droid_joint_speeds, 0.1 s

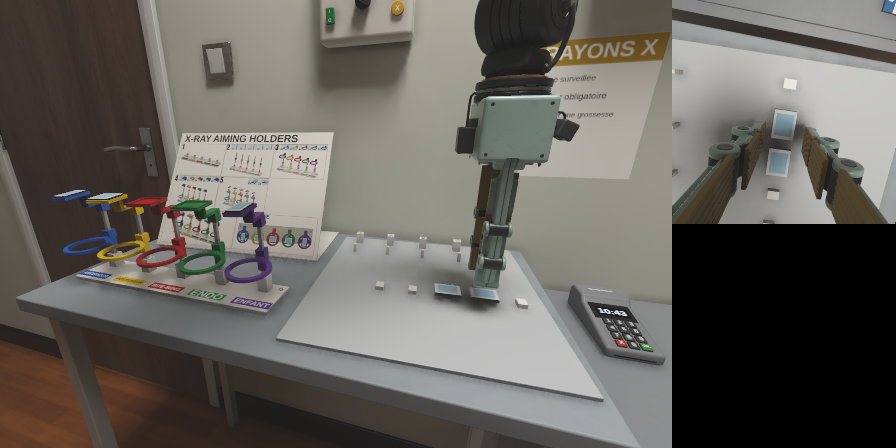R joints 39 47 105 0 29 48, 624 -482 72, -1 1 -100, -100 -5 1, 47. Torso joints 170. Camera 135 -400 284, 90 30 -31, 31 -95 -1

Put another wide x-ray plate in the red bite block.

[0.01, 0.02, 0.00, 0.04, -0.01, -0.03, 0.73, 0.000]
